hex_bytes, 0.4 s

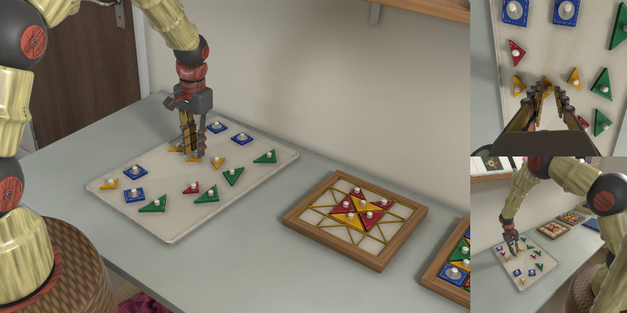R -100 790 1218, 0 100 0, 79 0 -61, 23. Base. Camera 832, 0 56 83, 100 -1 0

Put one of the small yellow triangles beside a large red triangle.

7FE7FF8347F27F4803D28800800800
